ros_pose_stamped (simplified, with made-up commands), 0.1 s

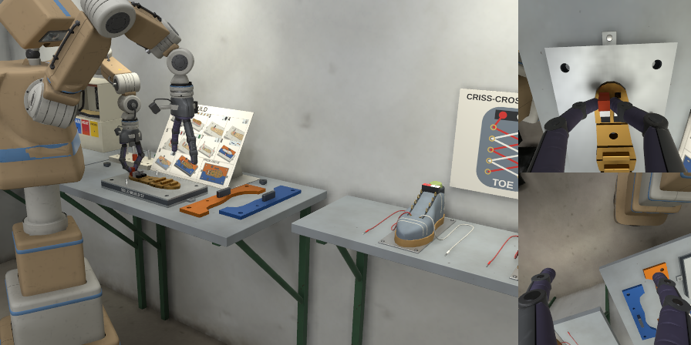R 327 -345 255, 0 0 -100, 0 100 0, 126, tips 0 -74 146, 0 74 147. L 335 231 70, -1 1 -100, 91 41 -1, 9, tips 0 13 145, 0 -13 146. Base. Camera -139 -1639 593, 45 85 -28, 88 -47 0
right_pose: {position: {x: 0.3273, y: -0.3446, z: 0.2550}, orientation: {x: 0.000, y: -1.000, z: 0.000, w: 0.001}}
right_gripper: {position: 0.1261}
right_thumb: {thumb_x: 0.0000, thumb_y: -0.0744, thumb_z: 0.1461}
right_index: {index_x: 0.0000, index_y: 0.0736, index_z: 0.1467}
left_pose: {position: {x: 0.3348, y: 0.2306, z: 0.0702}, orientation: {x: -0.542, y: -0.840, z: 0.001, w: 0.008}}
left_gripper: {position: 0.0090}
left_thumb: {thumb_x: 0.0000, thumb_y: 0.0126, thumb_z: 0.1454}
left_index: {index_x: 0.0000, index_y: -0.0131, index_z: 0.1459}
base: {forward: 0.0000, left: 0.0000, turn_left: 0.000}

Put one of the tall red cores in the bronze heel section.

right_pose: {position: {x: 0.3273, y: -0.3447, z: 0.2549}, orientation: {x: 0.000, y: -1.000, z: 0.000, w: 0.001}}
left_pose: {position: {x: 0.3351, y: 0.2307, z: 0.0661}, orientation: {x: -0.542, y: -0.840, z: 0.001, w: 0.007}}
left_gripper: {position: 0.0000}
left_thumb: {thumb_x: 0.0000, thumb_y: -0.0031, thumb_z: 0.1380}
left_index: {index_x: 0.0000, index_y: 0.0100, index_z: 0.1346}
base: {forward: -0.0001, left: 0.0000, turn_left: 0.000}
